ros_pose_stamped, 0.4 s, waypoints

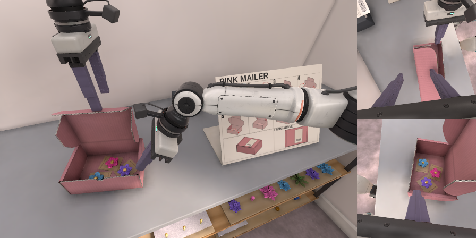R 435 93 85, -3 51 -86, 100 6 0, 0. L 543 193 254, 0 0 -100, -100 -6 0, 76. Base. Camera 154 -4 500, 76 -3 -65, -4 -100 0
right_pose: {position: {x: 0.4348, y: 0.0927, z: 0.0851}, orientation: {x: -0.661, y: -0.701, z: -0.183, w: 0.194}}
right_gripper: {position: 0.0000}
left_pose: {position: {x: 0.5434, y: 0.1928, z: 0.2536}, orientation: {x: 0.727, y: -0.686, z: 0.000, w: 0.001}}
left_gripper: {position: 0.0762}
base: {forward: 0.0000, left: 0.0000, turn_left: 0.000}

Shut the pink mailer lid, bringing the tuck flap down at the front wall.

right_pose: {position: {x: 0.4351, y: 0.0919, z: 0.0784}, orientation: {x: -0.665, y: -0.701, z: -0.178, w: 0.185}}
right_gripper: {position: 0.0005}
left_pose: {position: {x: 0.5234, y: 0.1937, z: 0.2286}, orientation: {x: 0.724, y: -0.690, z: -0.002, w: -0.002}}
base: {forward: 0.0000, left: 0.0000, turn_left: 0.001}
